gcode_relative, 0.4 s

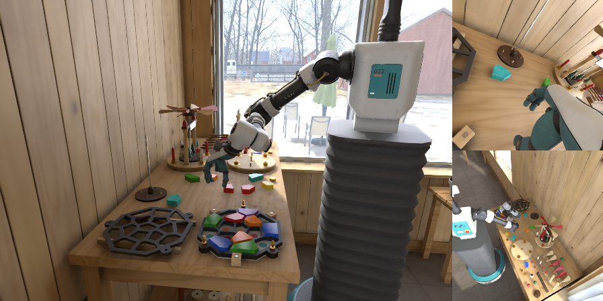R 263 -517 86, 0 0 -100, -33 -95 0, 55, tips 15 12 124, 24 82 126, 6 82 125, -10 40 66, -21 39 60. Base. Camera 1131 -130 489, -89 -36 -29, -37 93 0

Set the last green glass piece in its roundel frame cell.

G91 G1 X-22.4 Y-37.4 Z-2.2 A-0.2 B0.1 C-15.9 S54.8
